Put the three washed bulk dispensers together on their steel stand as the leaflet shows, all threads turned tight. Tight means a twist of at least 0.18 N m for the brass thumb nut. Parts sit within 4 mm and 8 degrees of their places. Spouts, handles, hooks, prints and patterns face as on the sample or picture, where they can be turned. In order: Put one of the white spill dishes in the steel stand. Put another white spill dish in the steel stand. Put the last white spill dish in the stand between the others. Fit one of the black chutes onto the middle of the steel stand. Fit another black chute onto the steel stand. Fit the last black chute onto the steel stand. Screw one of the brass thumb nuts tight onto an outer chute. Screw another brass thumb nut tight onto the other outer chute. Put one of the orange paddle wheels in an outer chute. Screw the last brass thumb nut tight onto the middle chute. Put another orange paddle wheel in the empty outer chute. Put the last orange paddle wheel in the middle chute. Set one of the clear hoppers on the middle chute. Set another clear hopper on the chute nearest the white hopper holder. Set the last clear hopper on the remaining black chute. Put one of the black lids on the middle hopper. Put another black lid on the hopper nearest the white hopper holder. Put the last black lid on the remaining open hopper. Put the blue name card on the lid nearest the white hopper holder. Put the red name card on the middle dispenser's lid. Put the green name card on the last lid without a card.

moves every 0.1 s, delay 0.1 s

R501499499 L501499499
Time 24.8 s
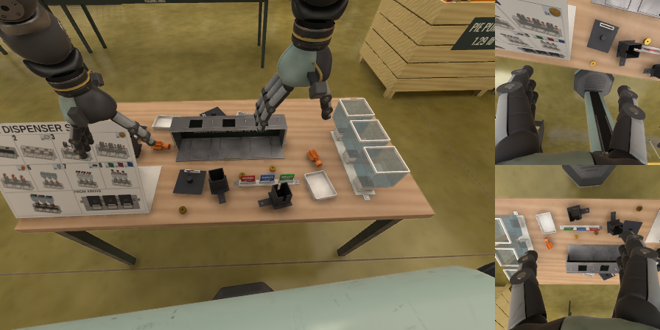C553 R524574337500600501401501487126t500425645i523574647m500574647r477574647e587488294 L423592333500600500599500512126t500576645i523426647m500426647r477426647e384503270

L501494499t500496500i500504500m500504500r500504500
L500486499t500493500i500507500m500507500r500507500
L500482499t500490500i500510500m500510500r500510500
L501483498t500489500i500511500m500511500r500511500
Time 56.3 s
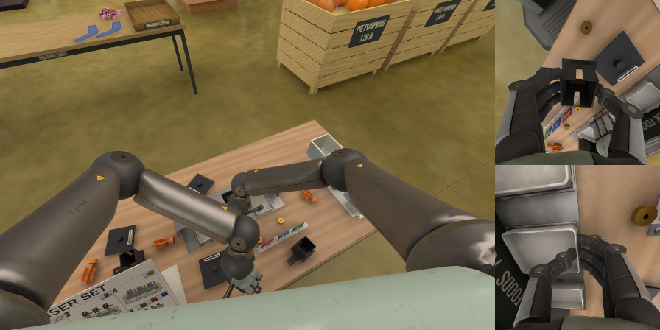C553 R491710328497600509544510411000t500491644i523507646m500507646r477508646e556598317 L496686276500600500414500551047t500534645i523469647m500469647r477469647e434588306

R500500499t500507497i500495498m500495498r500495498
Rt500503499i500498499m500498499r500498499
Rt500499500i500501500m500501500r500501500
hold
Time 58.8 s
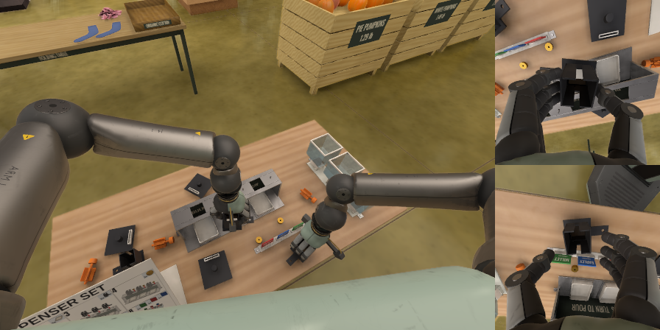C553 R553686304500600501423501437074t500454645i523545646m500545646r477545646e620584295 L487663320500600500401500487047t500534645i523469647m500469647r477469647e421562312

L490480549501480500500e505482503
L492487542501486500500e509480503
L493494535501490500500e510489503
L494505525501492500500
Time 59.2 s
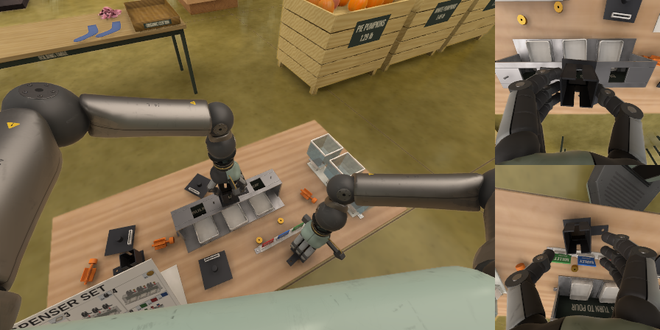C553 R554686304500600501423501436074t500454645i523545646m500545646r477545646e621584294 L483657341500600500408500461047t500534645i523469647m500469647r477469647e421555312

L496513513501495500500
L497509505500498500500
L498502501500499500500
L499499498
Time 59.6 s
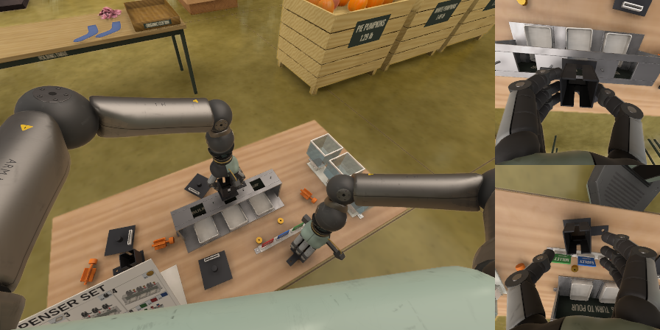C553 R553686303500600501423501436074t500454645i523545646m500545646r477545646e621584294 L482661347500600500411500455047t500534645i523469647m500469647r477469647e424557312

hold
hold
hold
hold
R498499499
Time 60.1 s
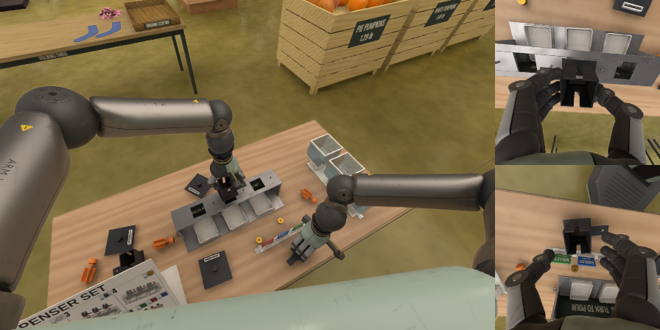C553 R553686304500600501423501436074t500454645i523545646m500545646r477545646e620584294 L482661347500600500411500454047t500534645i523469647m500469647r477469647e424557312

hold
hold
hold
L501508499501500499500
L502516499
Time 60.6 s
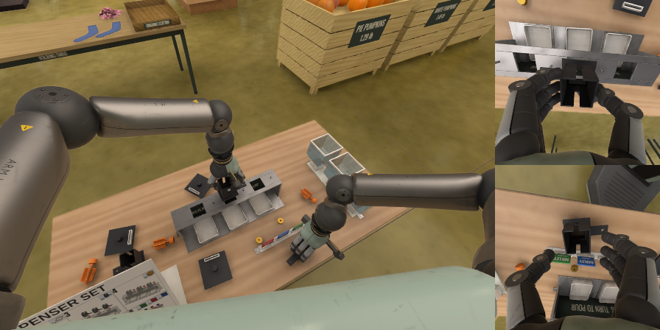C553 R553686303500600501423501436074t500454645i523545646m500545646r477545646e620584295 L482661347500600500411500454047t500534645i523469647m500469647r477469647e424557312

L501517498501501499500
L499513499
L498512498
L499510499
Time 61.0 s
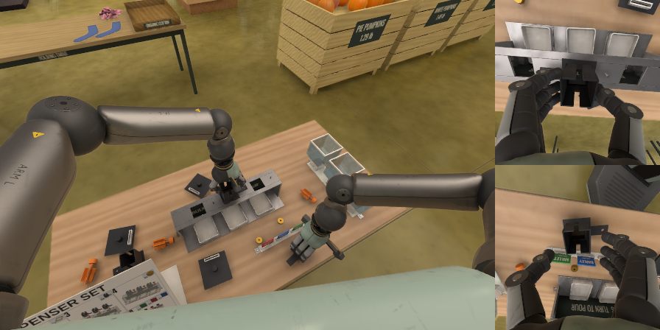C553 R553686303500600501423501436074t500454645i523545646m500545646r477545646e620584295 L482668346501600501411502455047t500534645i523469647m500469647r477469647e425562312

L499508499
L500506499
hold
hold
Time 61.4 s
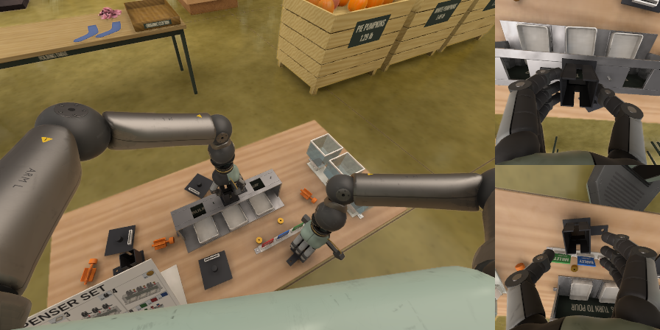C553 R553686304500600501423501436074t500454645i523545646m500545646r477545646e620584295 L482672347501600501411502455047t500534645i523469647m500469647r477469647e426564312

L499501499t500490499i500506499m500506499r500506499
Lt500497500i500502500m500502500r500502500
Lt500501500i500499500m500499500r500499500
L499500498
Lt500501500i500499500m500499500r500499500
L499497499i500499500m500499500r500499500
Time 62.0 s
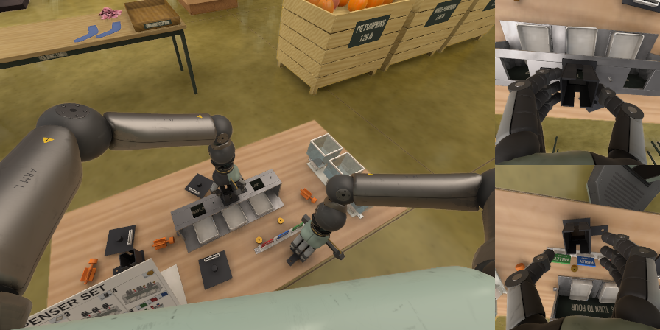C553 R553686304500600501423501436074t500454645i523545646m500545646r477545646e620584295 L482672347501600501411502455050t500536645i523468647m500468647r477468647e426565312

L499487499t500503500i500497500m500497500r500497500
L498476498t500507500i500492500m500492500r500493500
L493469495500506500500t500511500i500490500m500490500r500490500e491478501
L486470490499513500500t500510500i500490500m500490500r500489500
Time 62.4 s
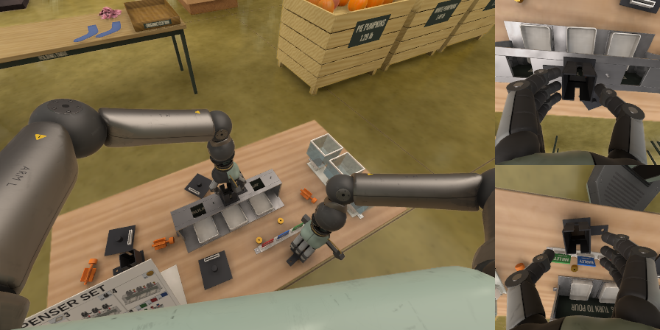C553 R553686303500600501423501436074t500454645i523545646m500545646r477545646e620584294 L482667346501600502411502455055t500538645i523465647m500465647r477465647e424561312

L472475481499521500500t500506500
L459482473500527500500
L453489470500532500500
L455494471499535500500i500499500e460483482
